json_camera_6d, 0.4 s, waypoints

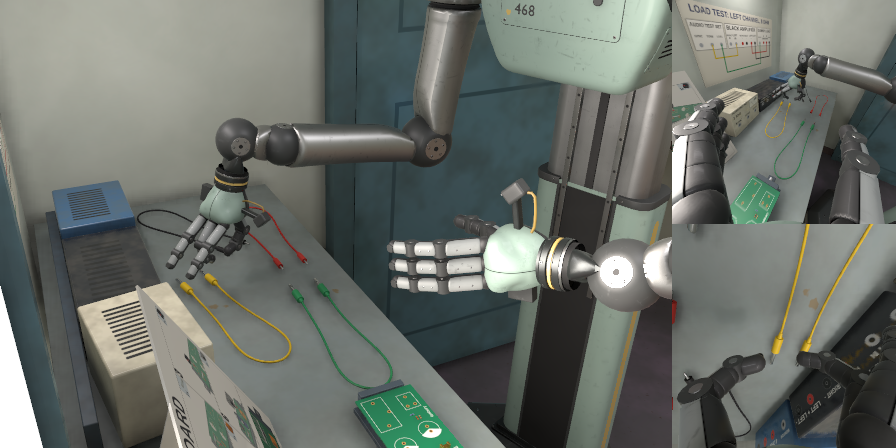R -220 65 1261, -21 90 37, -50 23 -84, 32, tips 0 -29 128, 23 103 129, 0 21 131, -23 103 129. L 126 24 856, -77 -13 63, 63 -35 69, 126, tips 0 76 145, 23 -74 147, 0 -74 147, -23 -74 147. Base. Camera 691, 0 -89 -45
{"right": {"position": [-0.220, 0.065, 1.261], "rotation": [0.841, 0.362, -0.402, -0.498, 0.227, -0.837], "gripper": 0.032, "thumb": [0.000, -0.029, 0.128], "index": [0.023, 0.103, 0.129], "middle": [0.000, 0.021, 0.131], "ring": [-0.023, 0.103, 0.129]}, "left": {"position": [0.126, 0.024, 0.856], "rotation": [-0.130, -0.929, -0.348, 0.630, -0.348, 0.695], "gripper": 0.126, "thumb": [0.000, 0.076, 0.145], "index": [0.023, -0.074, 0.147], "middle": [0.000, -0.074, 0.147], "ring": [-0.023, -0.074, 0.147]}, "base": [0.000, 0.000, 0.000]}

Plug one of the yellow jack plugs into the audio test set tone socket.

{"right": {"position": [-0.226, 0.083, 1.269], "rotation": [0.857, 0.291, -0.425, -0.504, 0.301, -0.810], "gripper": 0.019, "thumb": [0.000, -0.021, 0.127], "index": [0.023, 0.101, 0.131], "middle": [0.000, 0.012, 0.127], "ring": [-0.023, 0.101, 0.131]}, "left": {"position": [0.126, 0.024, 0.856], "rotation": [-0.131, -0.929, -0.346, 0.630, -0.347, 0.695], "gripper": 0.126, "thumb": [0.000, 0.076, 0.145], "index": [0.023, -0.074, 0.147], "middle": [0.000, -0.074, 0.147], "ring": [-0.023, -0.074, 0.147]}, "base": [0.000, 0.000, 0.000]}
